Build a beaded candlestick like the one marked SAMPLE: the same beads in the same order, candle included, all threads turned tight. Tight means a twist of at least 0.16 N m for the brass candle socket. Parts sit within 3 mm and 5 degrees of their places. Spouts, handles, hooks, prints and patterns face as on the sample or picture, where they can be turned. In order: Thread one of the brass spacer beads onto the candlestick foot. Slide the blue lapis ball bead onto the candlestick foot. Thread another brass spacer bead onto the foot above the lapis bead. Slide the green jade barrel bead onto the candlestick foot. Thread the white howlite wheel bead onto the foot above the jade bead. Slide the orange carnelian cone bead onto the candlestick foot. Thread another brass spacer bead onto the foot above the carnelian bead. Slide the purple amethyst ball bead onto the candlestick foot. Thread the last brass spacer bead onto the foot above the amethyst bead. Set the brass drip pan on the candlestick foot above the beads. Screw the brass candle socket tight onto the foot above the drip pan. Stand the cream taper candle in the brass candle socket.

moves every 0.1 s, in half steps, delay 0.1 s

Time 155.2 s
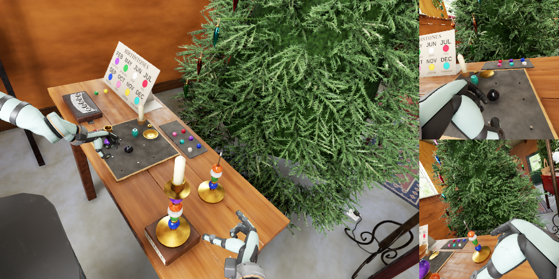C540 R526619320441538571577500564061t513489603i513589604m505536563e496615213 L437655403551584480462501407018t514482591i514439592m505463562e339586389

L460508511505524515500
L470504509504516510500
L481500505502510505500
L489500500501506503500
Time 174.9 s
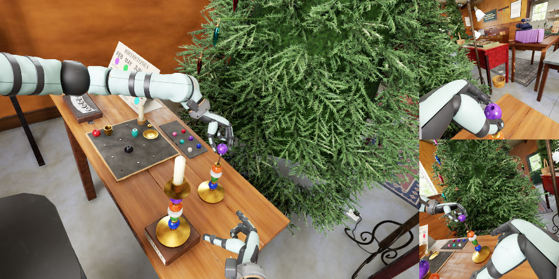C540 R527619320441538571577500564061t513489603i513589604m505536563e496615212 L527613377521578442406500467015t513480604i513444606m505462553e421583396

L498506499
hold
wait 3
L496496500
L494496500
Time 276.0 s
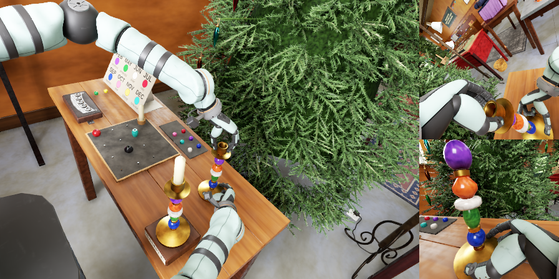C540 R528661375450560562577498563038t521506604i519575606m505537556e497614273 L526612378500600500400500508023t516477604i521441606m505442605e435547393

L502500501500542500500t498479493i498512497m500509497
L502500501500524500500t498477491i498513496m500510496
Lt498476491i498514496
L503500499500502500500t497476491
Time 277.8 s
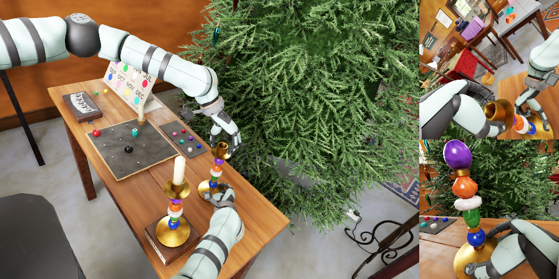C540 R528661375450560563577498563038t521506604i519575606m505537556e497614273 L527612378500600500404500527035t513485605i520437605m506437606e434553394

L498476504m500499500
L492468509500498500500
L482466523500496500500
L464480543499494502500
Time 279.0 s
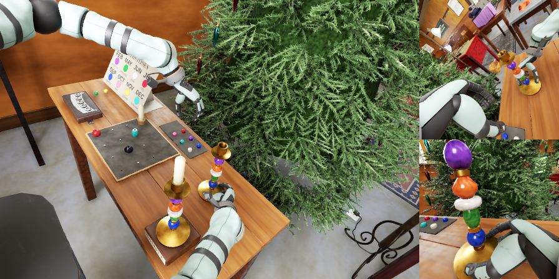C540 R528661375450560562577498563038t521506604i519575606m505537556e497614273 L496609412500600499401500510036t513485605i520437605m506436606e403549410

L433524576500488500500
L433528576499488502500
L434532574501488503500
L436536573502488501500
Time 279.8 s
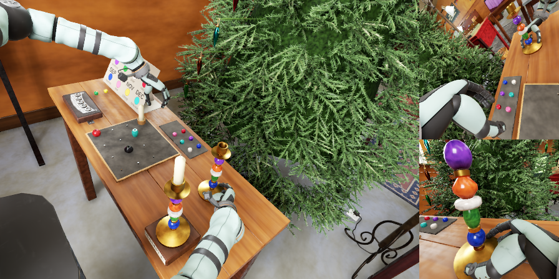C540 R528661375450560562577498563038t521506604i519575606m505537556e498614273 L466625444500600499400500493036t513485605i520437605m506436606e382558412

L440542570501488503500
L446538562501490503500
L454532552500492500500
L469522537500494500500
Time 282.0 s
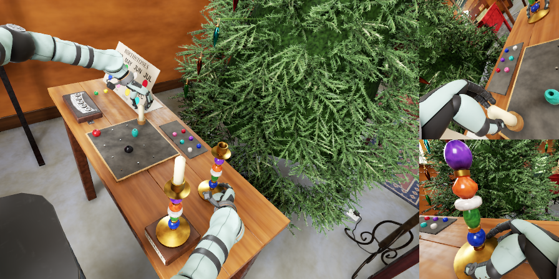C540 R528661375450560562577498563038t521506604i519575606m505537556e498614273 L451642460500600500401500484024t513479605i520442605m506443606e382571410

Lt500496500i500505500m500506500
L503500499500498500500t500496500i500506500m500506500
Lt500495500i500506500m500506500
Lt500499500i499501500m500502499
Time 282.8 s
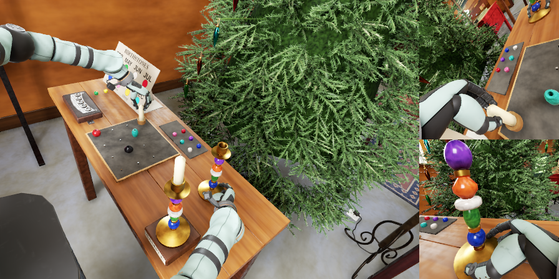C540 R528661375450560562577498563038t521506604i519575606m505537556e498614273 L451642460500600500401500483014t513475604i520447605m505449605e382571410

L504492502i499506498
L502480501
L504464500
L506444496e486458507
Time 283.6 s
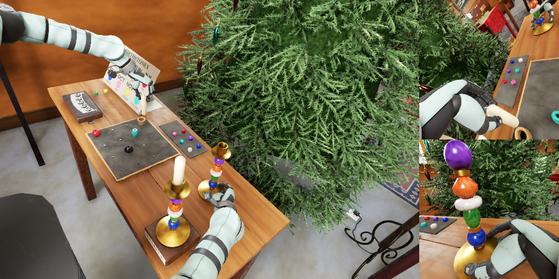C540 R528661375450560562577498563038t521506604i519575606m505537556e498614273 L458625453500600500401500483014t513475604i520448605m505450605e379557412

L572460428
L574462427
L573462429
L573462429
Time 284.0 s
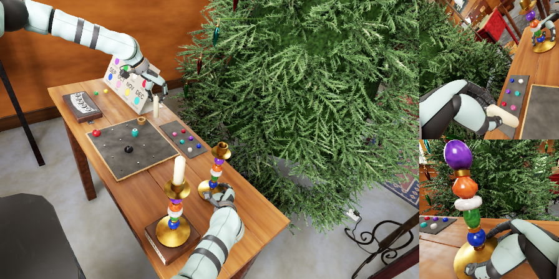C540 R528661375450560562577498563038t521506604i519575606m505537556e498614273 L473616437500600500401500483014t513475604i520448605m505450605e385549412

L572462428e547468496
L572462426
L572462428t500489497m500504499
L572462428
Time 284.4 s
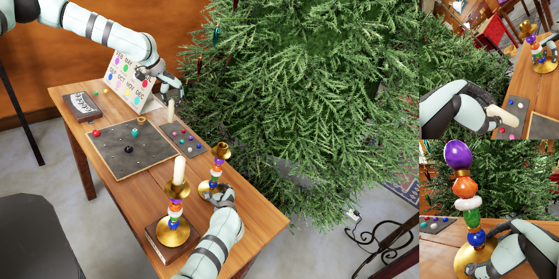C540 R528661375450560562577498563038t521506604i519575606m505537556e498614273 L488608421500600500401500483014t513475604i520448605m505449605e396543410

L573462429
L573462429
L572462428e565474475
L572462428e567470470
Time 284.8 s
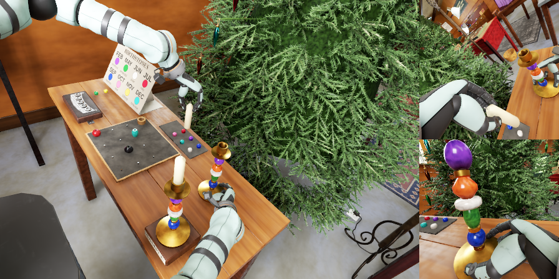C540 R528661375450560562577498563038t521506604i519575606m505537556e498614273 L504600405500600500402500483014t512475604i520448605m505449605e410538406

L572462428
L572460428
L567464433
L559468442
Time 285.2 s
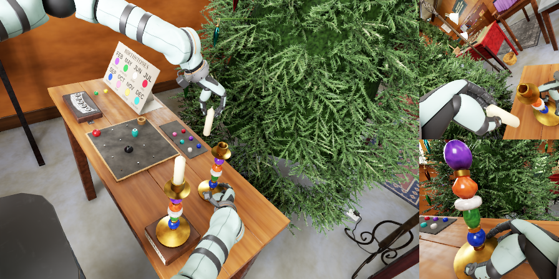C540 R528661375450560562577498563038t521506604i519575606m505537556e497614273 L519592389500600500401500483014t512475604i520448605m505449605e425534398

L547476457
L531484472
L517490485
L506496496
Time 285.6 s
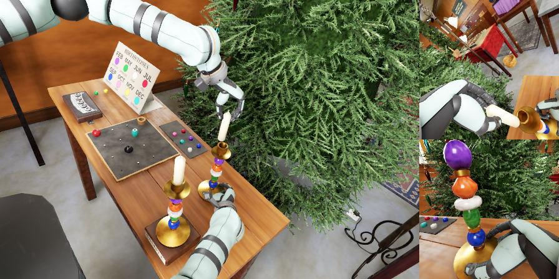C540 R528661375450560562577498563038t521506604i519575606m505537556e497614273 L526588382500600500401500483014t512475604i520448605m505449605e432533393

hold
hold
hold
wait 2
L500500504
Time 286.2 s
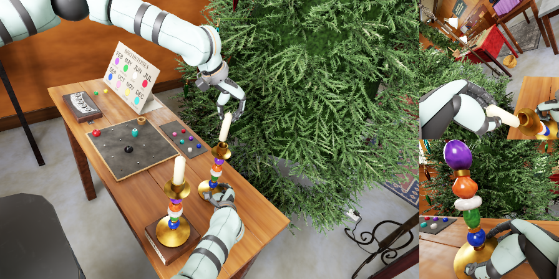C540 R528661375450560562577498563038t521506604i519575606m505537556e497614273 L526588382500600500401500483014t512475604i520448605m505449605e432533393

hold
hold
hold
L502500494
L504502486501502498500
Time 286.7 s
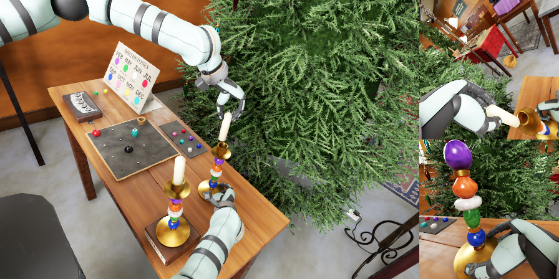C540 R528661375450560562577498563038t521506604i519575606m505537556e497614273 L526588381500600500401500483014t512475604i520448605m505449605e432533393

L503504482
L503504484501502498500
L503502493
L503504499
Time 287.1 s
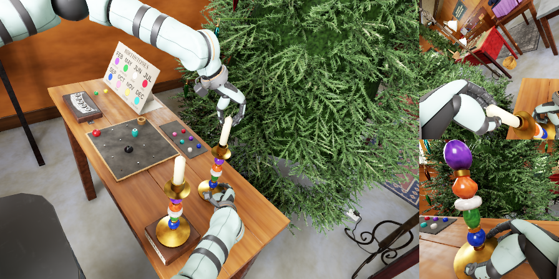C540 R528661375450560562577498563038t521506604i519575606m505537556e497614273 L527589378501600501401502484014t512475604i520448605m505449605e433533392

L502506501
L501506503
L501506503
L501504503
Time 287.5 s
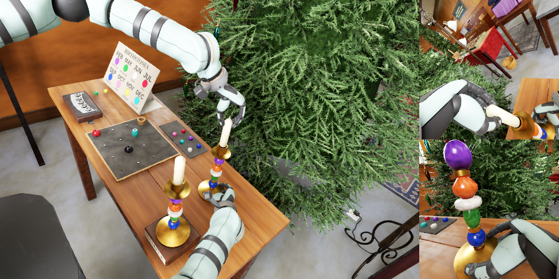C540 R528661375450560562577498563038t521506604i519575606m505537556e497614273 L527590378501600501401502484014t512475604i520448605m505449605e433533392

L502504501
L502504501
hold
hold
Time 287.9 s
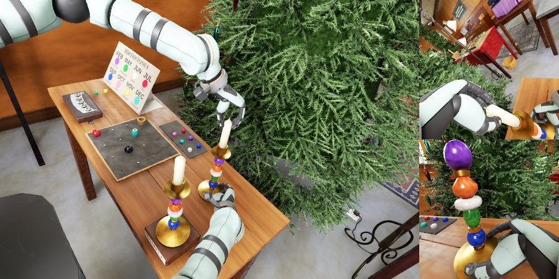C540 R528661375450560562577498563038t521506604i519575606m505537556e497614273 L527591378501600501401502484014t512475604i520448605m505449605e433534392

L501502503t503487497i498507498m500506498
L502506501t503481493i498511496m500510496
L502510501t503480493
L502514501t503479493i498512496
L502518501
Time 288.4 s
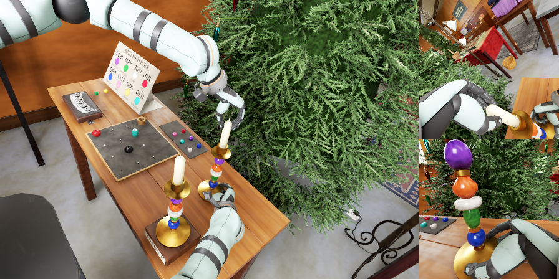C540 R528661375450560562577498563038t521506604i519575606m505537556e497614273 L527592378502600501401502484013t512474604i520448605m505449605e433535392

L500520500
L500520500
L501520503e503504499
L501520503
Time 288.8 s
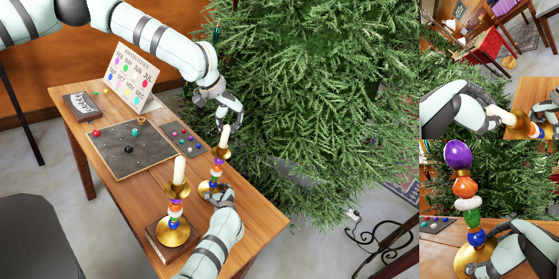C540 R528661375450560562577498563038t521506604i519575606m505537556e497614273 L526595378502600501401502484013t512474604i520448605m505449605e433536392

L502518501
L502518501
L502518501
hold
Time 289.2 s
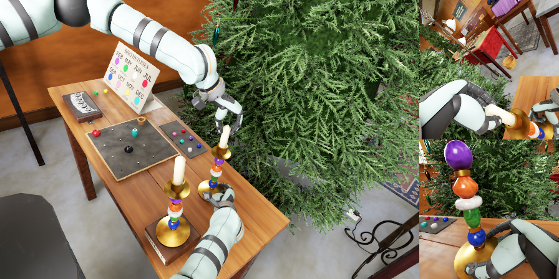C540 R528661375450560562577498563037t521506604i519576606m505537556e497614274 L526596378502600501401502484013t512474604i520448605m505449605e434536392

R498522499
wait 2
L501510503t502482493i498510496m500509496
L503506503499500502500t501485495i499509497m500508497
R496522498 L503500503t501487496i499508498m500507498
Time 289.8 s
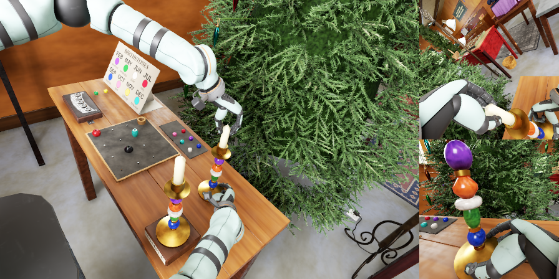C540 R528661375450560562577498563038t521506604i519576606m505537556e497614274 L526596378502600501401502484013t513474604i520448605m505449605e433536392

L503496503t501488497i499507498m500506498
Lt501490497m500505498
Li499506498
R496520498 Lt500492498i499505499m500504499
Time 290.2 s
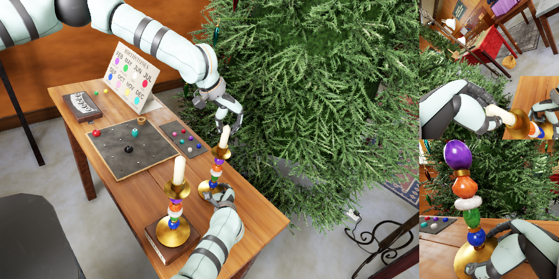C540 R528661375450560562577498563038t521506604i519575606m505537556e497614273 L527596378502600501401502484015t513476605i520448606m506449606e433536392

Lt500494499i499504499m500503499
hold
Lt500495499i499503499m500502499
Lt500498500i500501500m500501500
Lt500500499i500499500m500499500
Lt500501500i500499500m500499500
Lt500502500i500498500m500498500
Lt500502500i500497500m500497500
Lt500505500i500494500m500493500
Lt500510500i500490500m500488499
Li500490500m500489499
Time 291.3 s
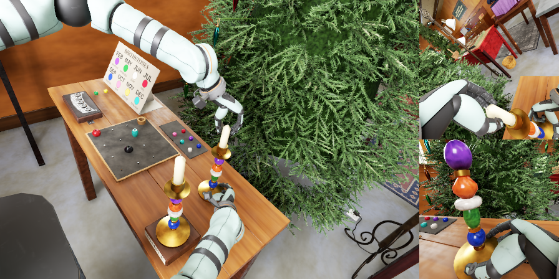C540 R528661375450560562577498563038t521506604i519575606m505537556e497614273 L527596378502600501401502484026t512481605i520442606m506443606e433536392

Lt500505500
hold
hold
R496518498
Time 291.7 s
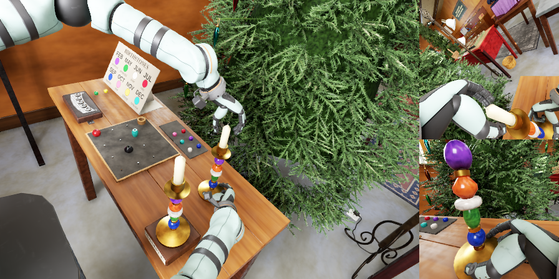C540 R528661375450560562577498563038t521506604i519575606m505537556e497614273 L527596378502600501401502484041t512487605i520434606m506434605e433536392

R496510498
R496500498 L501498503
R497484497 L502488501
R501470492t494504500 L499476497
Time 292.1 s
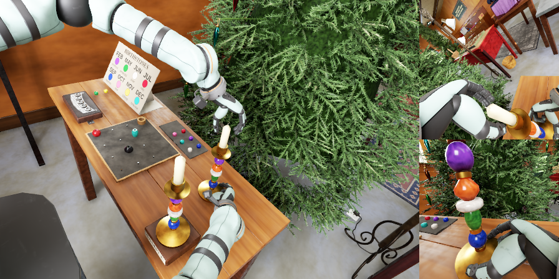C540 R528659375450561561577499564035t516508604i515573606m505537556e498614271 L527595379501600500401501484041t512487605i520434606m506434605e433535392

R510462481i498496500m500500501 L493458495
R521464466t499500500 L485444494
R531468452t500497500i500503500m500500502 L467446490
R538474447t500493500i500507500m500500504 L445458486
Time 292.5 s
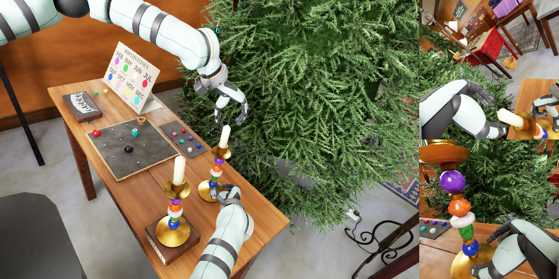C540 R533653369450562561577500563031t513509604i513570606m505537557e502615264 L524585378502600501401502484041t512487605i520434606m506434605e429529394

R540478447t500491500i500509499m500500505e528494460 L425472481
R536482452m500500504 L413486480e439464522
R526486463 L418492483
R516490477i500501500m500500501 L431492484
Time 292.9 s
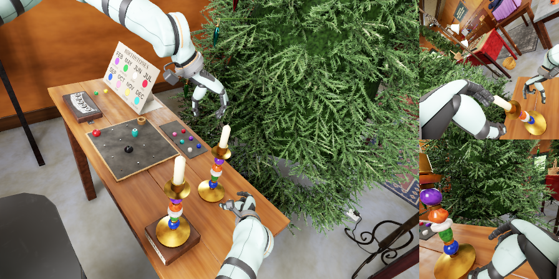C540 R541649359450562561577500564044t513501604i513578605m505537562e506614255 L508581374502600501401502484041t512487605i520434606m506434605e416521398

R507494490 L451494488
L468498493
L484500496
hold
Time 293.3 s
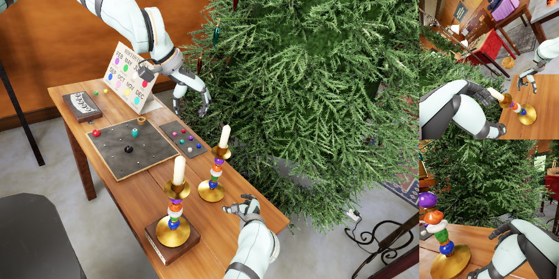C540 R542649358450561561577500564045t513500604i513578605m505537562e507614255 L500581372502600501401502484041t512487605i520434606m506434605e411520400

hold
hold
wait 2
L497496497
R496496498 L495496496
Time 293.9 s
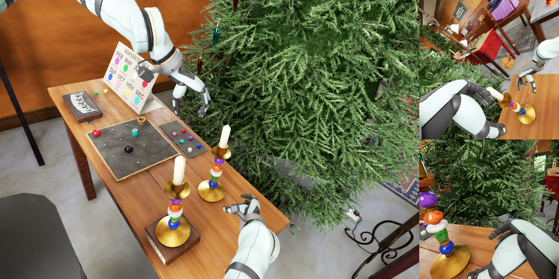C540 R542649358450562561577500564045t513500604i513578605m505537562e507614255 L500581372501600501401501484041t512487605i520434606m506434605e411519400

L495496496
hold
hold
hold
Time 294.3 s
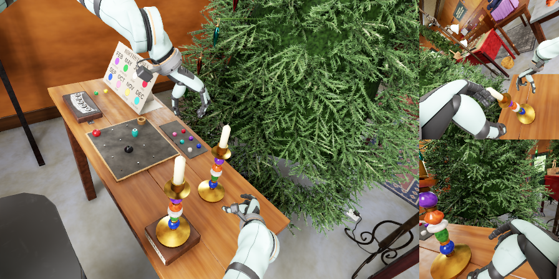C540 R542649358450562561577500564045t513500604i513578605m505537562e507614254 L500581371501600501401501484041t512487605i520434606m506434605e411519400

hold
hold
hold
hold
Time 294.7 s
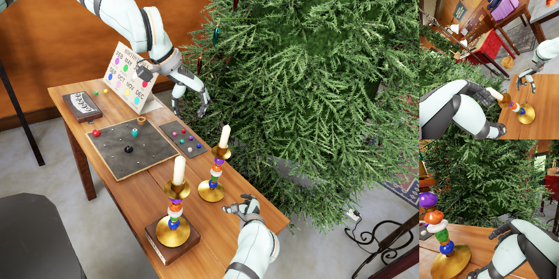C540 R542649358450562561577500564045t513500604i513578605m505537562e507614254 L500581371501600501401501484041t512487605i520434606m506434605e411519400

hold
hold
hold
hold
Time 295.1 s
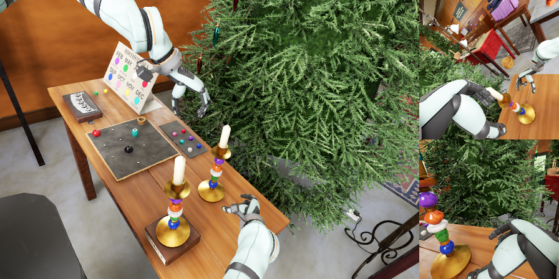C540 R542649358450562561577500564045t513500604i513578605m505537562e507614254 L500581371501600501401501484041t512487605i520434606m506434605e411519400

done
